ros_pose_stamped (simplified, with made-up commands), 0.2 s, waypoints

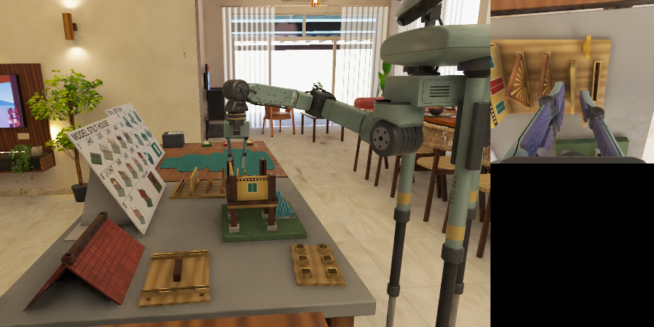R 687 -173 94, 0 0 -100, -100 7 0, 23. Base. Camera 742 996 384, -7 -97 -24, -100 7 -2
pose: {position: {x: 0.6868, y: -0.1731, z: 0.0935}, orientation: {x: -0.683, y: 0.730, z: 0.000, w: 0.001}}
gripper: {position: 0.0230}
base: {forward: 0.0000, left: 0.0000, turn_left: 0.000}

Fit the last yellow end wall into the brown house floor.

pose: {position: {x: 0.6860, y: -0.1725, z: 0.0755}, orientation: {x: -0.683, y: 0.730, z: -0.001, w: 0.000}}
base: {forward: -0.0002, left: 0.0001, turn_left: 0.000}
